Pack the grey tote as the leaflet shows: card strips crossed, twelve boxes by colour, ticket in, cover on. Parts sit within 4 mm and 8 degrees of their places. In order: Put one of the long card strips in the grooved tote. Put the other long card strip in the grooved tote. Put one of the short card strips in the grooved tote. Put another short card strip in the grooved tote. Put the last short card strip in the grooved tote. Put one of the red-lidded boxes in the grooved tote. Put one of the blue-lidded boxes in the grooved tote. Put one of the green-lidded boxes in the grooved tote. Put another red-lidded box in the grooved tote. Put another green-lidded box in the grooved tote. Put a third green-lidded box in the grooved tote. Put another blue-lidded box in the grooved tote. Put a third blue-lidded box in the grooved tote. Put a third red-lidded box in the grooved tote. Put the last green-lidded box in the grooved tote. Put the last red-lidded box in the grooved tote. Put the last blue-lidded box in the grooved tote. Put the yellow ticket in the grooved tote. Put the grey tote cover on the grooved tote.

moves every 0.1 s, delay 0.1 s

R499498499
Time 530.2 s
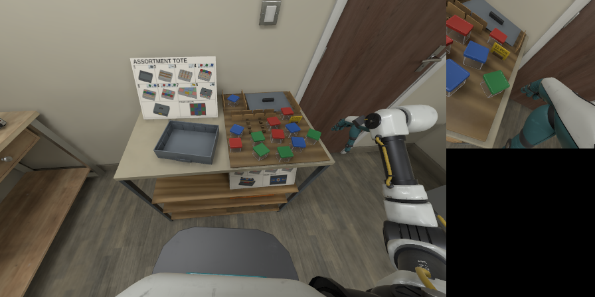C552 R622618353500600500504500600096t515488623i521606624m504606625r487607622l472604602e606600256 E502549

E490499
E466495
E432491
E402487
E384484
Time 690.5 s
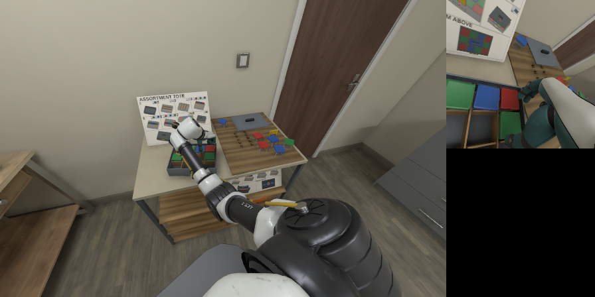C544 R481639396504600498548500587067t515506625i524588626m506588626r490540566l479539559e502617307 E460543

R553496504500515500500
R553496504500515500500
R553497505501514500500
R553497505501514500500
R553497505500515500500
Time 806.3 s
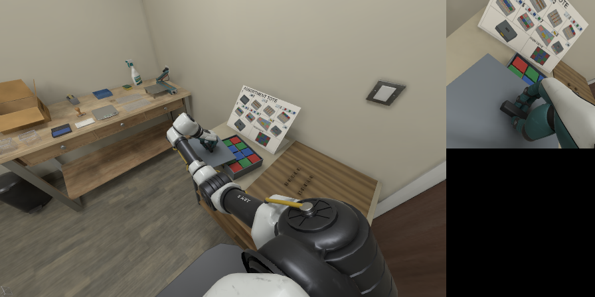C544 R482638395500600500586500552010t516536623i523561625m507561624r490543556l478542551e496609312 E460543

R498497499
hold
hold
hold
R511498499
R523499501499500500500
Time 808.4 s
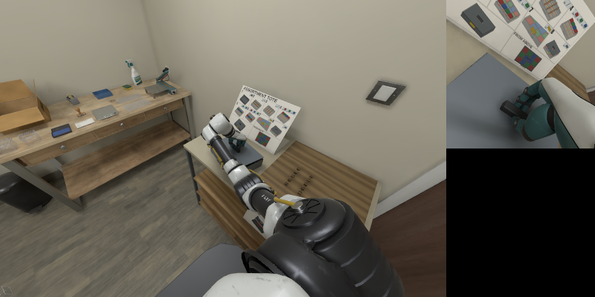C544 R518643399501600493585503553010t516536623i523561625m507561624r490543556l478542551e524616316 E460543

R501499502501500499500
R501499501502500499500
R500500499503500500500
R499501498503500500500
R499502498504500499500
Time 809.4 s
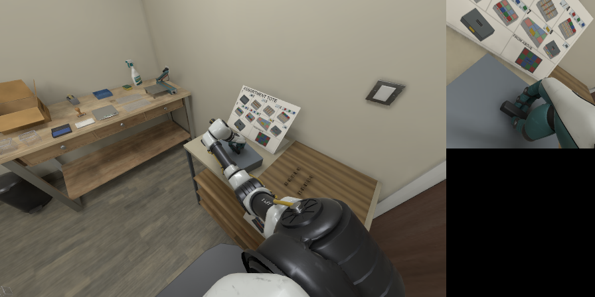C544 R518647400503600502585496553010t516535623i523561625m507560624r490543556l478542551e524619313 E460543

R500501499
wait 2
Rt502514495i499493498m499493497
Rt500499500i500499500m500499500
Rt500498500i500502500m500502500
Rt500497500i500504500m500504500
R499501498t500492500i500508500m500508500r500499502l500499501
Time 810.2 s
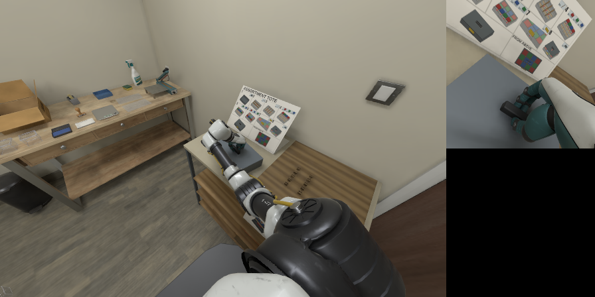C544 R518647400504600503585495553014t516533623i523561625m507561625r490543556l478542551e525619313 E460543

Rt500490501r500496503l501498505
Rt500489501r500499505l500499503
Rt500490502m500501501r500499503l501498503
R499495498t499491502r499501505l501498503
R499485498t499492502
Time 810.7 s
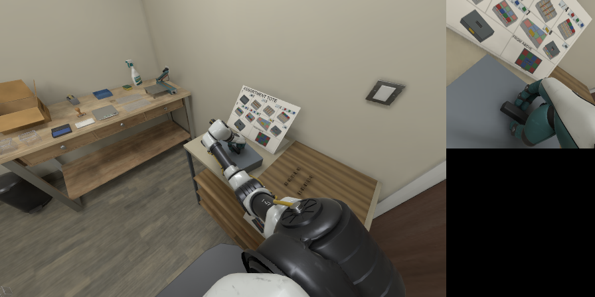C544 R518647400504600503585495553029t516526623i523569625m507569625r490541560l478540555e525619312 E460543

R500471498t499498501r500501503
R500460498t500504500r500500502l500500502
R500454498t500505499
R500452499
R500456499r500499501l500501501
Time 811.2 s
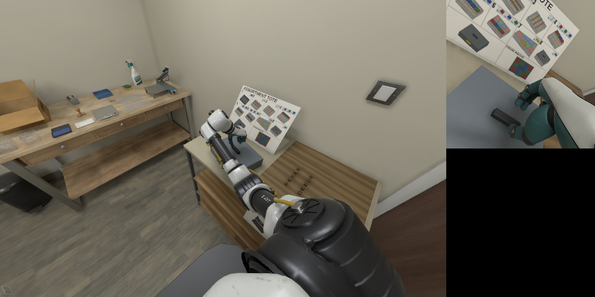C544 R518632400504600503585495553032t515523625i523569625m507569625r490541565l479538559e524616316 E460543

R500463499
R500475498
R500487498
hold
hold
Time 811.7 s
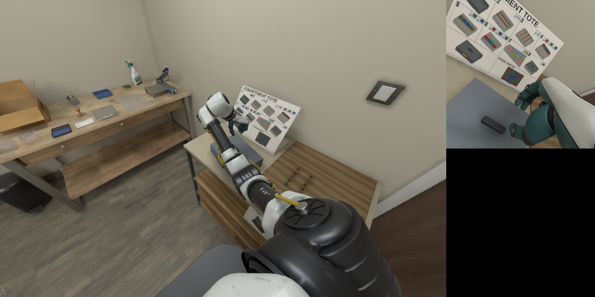C544 R518617400504600503585495553031t515524624i523569625m507569625r490540566l478539560e522610321 E460543

R500498499
hold
hold
R501498499
hold
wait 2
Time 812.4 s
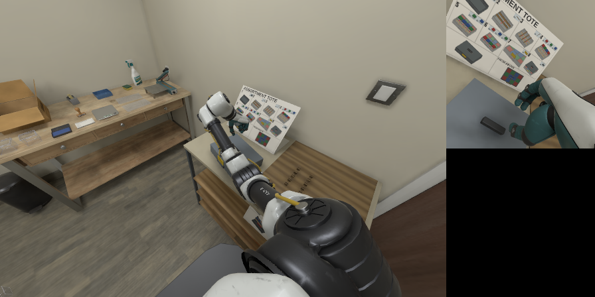C544 R519617400504600503585495553031t515524624i523569625m507569625r490540566l478539560e522610321 E460543

hold
hold
hold
hold
hold
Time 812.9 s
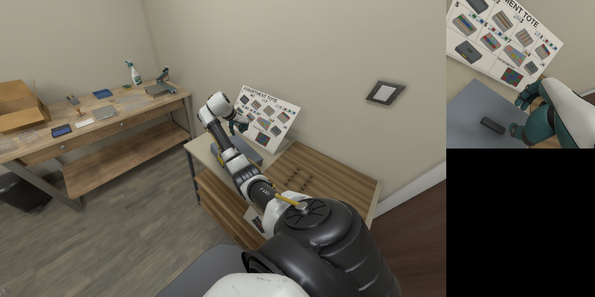C544 R519617400504600503585495553031t515524624i523569625m507569625r490540566l478539560e522610321 E460543

hold
hold
hold
hold
hold
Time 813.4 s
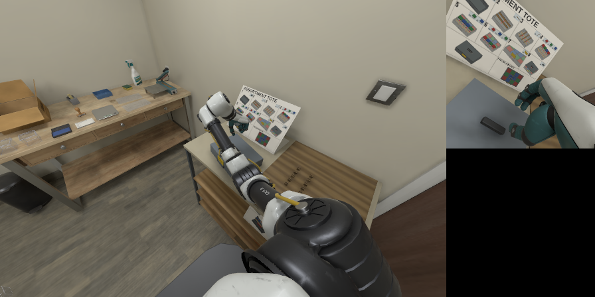C544 R519617400504600503585495553031t515524624i523569625m507569625r490540566l478539560e522610321 E460543

done
